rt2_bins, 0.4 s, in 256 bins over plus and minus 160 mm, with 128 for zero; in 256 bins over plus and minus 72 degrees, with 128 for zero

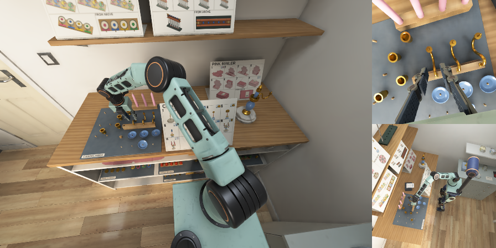R 555 419 97, 22 0 -98, -1 -100 0, 32. Base. Head -7 53. Camera -6 127 716, 60 -7 -80, -12 -99 0

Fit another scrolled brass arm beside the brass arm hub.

0 132 128 102 128 127 128 196 128 128 128 128 128
